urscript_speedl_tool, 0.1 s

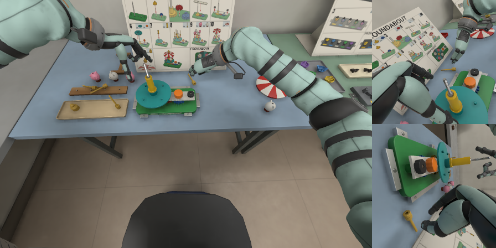R 41 374 423, -18 84 51, -96 -3 -28, 7, tips 13 25 104, 13 53 106, 5 36 63. L -140 277 341, 34 92 -20, -50 0 -87, 59, tips 12 11 103, 13 -86 105, 5 -37 63. Base. Head 1 46. Camera 440, 0 88 47, 100 0 0

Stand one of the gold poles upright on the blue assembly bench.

speedl(in_tool([0.022, 0.009, 0.083, -0.06, -0.11, -0.31]), a=5) # right
rq_move(232) # right
set_thumb([0.000, 0.000, 0.000]) # right
set_index([0.000, 0.000, 0.000]) # right
set_middle([0.000, 0.000, 0.000]) # right
speedl(in_tool([0.000, 0.000, 0.000, 0.00, 0.00, 0.00]), a=5) # left
rq_move(66) # left
set_thumb([0.000, 0.000, 0.000]) # left
set_index([0.000, 0.000, 0.000]) # left
set_middle([0.000, 0.000, 0.000]) # left
set_base([0.000, 0.000, 0.00])
set_head([0.00, 0.00])
